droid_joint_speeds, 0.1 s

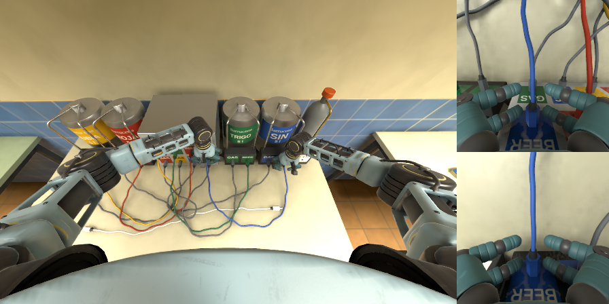R joints 53 45 -83 76 67 -63 -55, 491 -277 29, 3 0 -100, -1 100 0, 28, tips 19 -22 109, 19 22 109, -19 22 109, -19 -22 109. L joints 56 27 -77 86 58 -83 -32, 483 96 111, 4 1 -100, -2 100 1, 28, tips 18 22 109, 19 -22 109, -19 -22 109, -19 22 109. Torso joints 869. Base. Head 0 56. Camera 125 -1 716, 56 0 -83, 0 -100 0

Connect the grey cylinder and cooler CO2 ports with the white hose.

[0.00, 0.06, 0.00, 0.10, -0.02, -0.02, 0.05, 0.77, 0.000, 0.000, 0.000, 0.000, 0.000, 0.000, 0.000, 0.000, 0.000, 0.000, 0.000, 0.000, 0.00, 0.04, 0.00, 0.09, 0.00, -0.03, 0.04, 0.77, 0.000, 0.000, 0.000, 0.000, 0.000, 0.000, 0.000, 0.000, 0.000, 0.000, 0.000, 0.000, 0.000, -0.004, 0.000, -0.01, 0.00, 0.00]
